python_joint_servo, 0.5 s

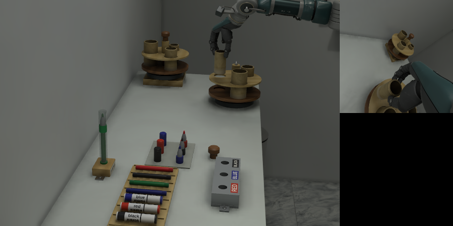R joints 87 75 -80 78 -121 73 -127, 566 -566 201, -1 0 -100, 68 -73 -1, 34, tips 14 21 124, 24 71 125, 6 70 125, -10 43 56, -22 42 51. Torso joints 717. Base. Camera 496 1391 723, 12 -92 -36, -99 -13 2
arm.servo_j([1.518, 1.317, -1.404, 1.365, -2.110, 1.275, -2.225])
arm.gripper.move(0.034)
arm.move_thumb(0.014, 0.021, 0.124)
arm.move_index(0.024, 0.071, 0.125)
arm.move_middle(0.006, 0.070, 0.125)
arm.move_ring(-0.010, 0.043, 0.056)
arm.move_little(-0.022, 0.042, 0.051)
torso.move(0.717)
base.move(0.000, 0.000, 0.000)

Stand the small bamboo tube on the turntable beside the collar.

arm.servo_j([1.499, 1.272, -1.390, 1.120, -2.106, 1.201, -2.319])
arm.gripper.move(0.020)
arm.move_thumb(0.017, 0.044, 0.118)
arm.move_index(0.022, 0.058, 0.122)
arm.move_middle(0.006, 0.059, 0.121)
